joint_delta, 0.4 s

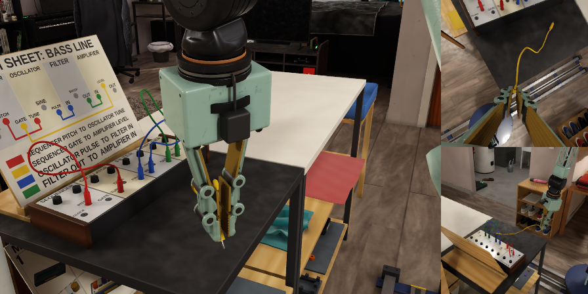R joints -43 29 141 -39 4 28, 427 346 940, 12 6 -99, 80 -60 7, 10. Torso joints 155. Camera -61 94 1298, 82 42 -40, 45 -90 -2

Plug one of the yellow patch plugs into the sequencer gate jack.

R507507497554393359490
